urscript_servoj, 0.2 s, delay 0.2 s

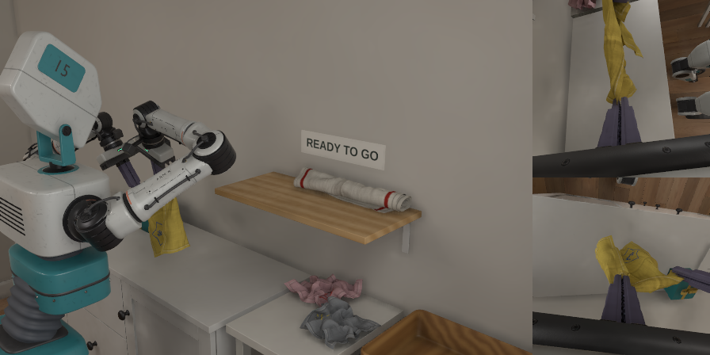R joints 124 30 -83 116 -70 84 -87, 372 -22 336, 30 24 -93, 1 97 25, 2. L joints 83 58 -52 125 -76 89 -19, 393 144 278, 21 -44 -87, -98 -9 -19, 2. Torso joints 302. Base. Camera -529 -1360 839, 68 68 -29, 71 -71 -1
servoj([2.1654, 0.5242, -1.4485, 2.0169, -1.2224, 1.4595, -1.5254]) # right
rq_move(251) # right
servoj([1.4524, 1.0183, -0.9145, 2.1737, -1.3284, 1.5459, -0.3313]) # left
rq_move(251) # left
set_torso([0.302])
set_base([0.000, 0.000, 0.0000])

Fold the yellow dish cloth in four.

servoj([2.1340, 0.5069, -1.4093, 2.0089, -1.2272, 1.4898, -1.7936]) # right
rq_move(255) # right
servoj([1.5519, 1.0405, -0.9154, 2.1772, -1.2730, 1.6290, -0.3193]) # left
rq_move(255) # left
set_base([0.000, 0.000, -0.0002])
